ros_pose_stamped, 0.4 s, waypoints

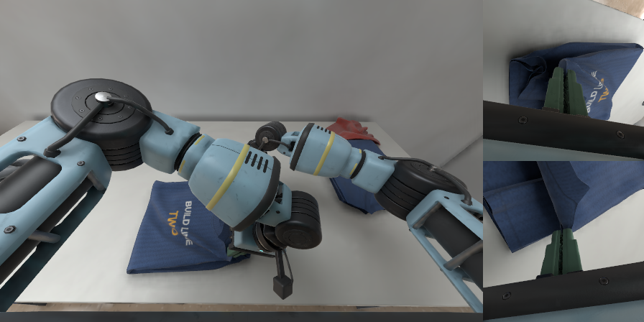R 553 35 871, -1 55 -83, 0 83 55, 2. L 317 19 876, 0 54 -84, 0 84 54, 3. Base. Head 0 46. Camera 193 0 1316, 70 0 -72, 0 -100 0
right_pose: {position: {x: 0.5531, y: 0.0348, z: 0.8707}, orientation: {x: 0.003, y: -0.957, z: -0.289, w: 0.002}}
right_gripper: {position: 0.0017}
left_pose: {position: {x: 0.3165, y: 0.0188, z: 0.8760}, orientation: {x: 0.000, y: -0.959, z: -0.282, w: 0.001}}
left_gripper: {position: 0.0035}
base: {forward: 0.0000, left: 0.0000, turn_left: 0.000}
head: {pan: 0.001, tilt: 0.798}

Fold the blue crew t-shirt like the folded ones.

right_pose: {position: {x: 0.5531, y: 0.0165, z: 0.8464}, orientation: {x: 0.000, y: -0.954, z: -0.301, w: 0.001}}
right_gripper: {position: 0.0000}
left_pose: {position: {x: 0.3167, y: -0.0052, z: 0.8469}, orientation: {x: 0.000, y: -0.957, z: -0.291, w: -0.001}}
left_gripper: {position: 0.0000}
base: {forward: 0.0000, left: 0.0001, turn_left: 0.000}
head: {pan: 0.001, tilt: 0.799}
